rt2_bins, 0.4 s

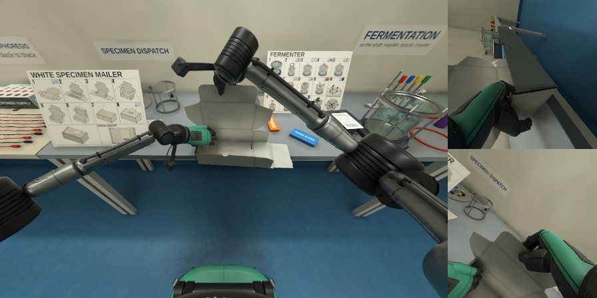R 590 7 1067, 33 0 -94, 94 12 33, 0, tips 17 55 120, 20 67 125, 4 65 124, -13 62 121, -27 65 109. L 593 86 850, 67 4 -75, -3 100 3, 34, tips 15 -22 125, 21 -72 125, 4 -71 125, -12 -72 122, -27 -87 110. Base. Head 0 40. Camera 138 0 1296, 68 0 -73, 0 -100 0

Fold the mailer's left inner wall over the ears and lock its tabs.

0 128 128 128 128 128 128 255 127 128 129 128 128 128 128 128 128 128 128 128 128 128 128 129 129 128 128 128 128 177 128 129 128 128 132 128 128 132 128 128 133 128 128 131 128 128 128 128 128 128
